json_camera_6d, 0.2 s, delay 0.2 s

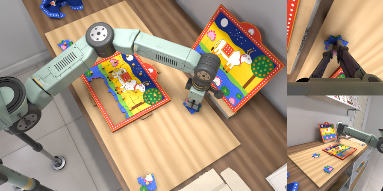R 199 29 1014, 0 47 88, -44 79 -43, 9. Base. Camera 1764, 0 -47 -88
{"arm": {"position": [0.199, 0.029, 1.014], "rotation": [0.897, 0.391, -0.208, -0.443, 0.789, -0.427], "gripper": 0.009}, "base": [0.000, 0.000, 0.000]}

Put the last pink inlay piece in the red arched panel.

{"arm": {"position": [0.181, 0.009, 0.987], "rotation": [0.896, 0.391, -0.208, -0.443, 0.788, -0.426], "gripper": 0.000}, "base": [0.000, 0.000, 0.000]}
